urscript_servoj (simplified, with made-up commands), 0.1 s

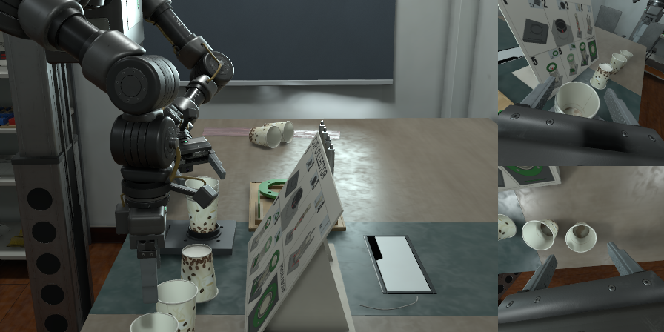R joints 75 95 -106 78 -61 7 -109, 238 -748 176, -1 0 -100, 6 -100 0, 90. L joints 44 -9 -126 90 42 -40 -134, 294 -271 157, 40 -86 -31, -91 -42 0, 88. Torso joints 844. Base. Camera 352 -1556 625, 4 94 -33, 100 -4 -1
right: servoj([1.3062, 1.6630, -1.8442, 1.3588, -1.0609, 0.1274, -1.9052])
right: rq_move(47)
left: servoj([0.7728, -0.1634, -2.2060, 1.5794, 0.7320, -0.6942, -2.3474])
left: rq_move(52)
set_torso([0.844])
set_base([0.000, 0.000, 0.0000])

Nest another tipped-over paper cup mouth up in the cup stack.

right: servoj([1.3072, 1.6645, -1.8424, 1.3622, -1.0631, 0.1250, -1.9041])
left: servoj([0.7663, -0.1082, -2.1654, 1.6793, 0.7370, -0.7211, -2.4304])
set_base([0.000, 0.000, -0.0001])
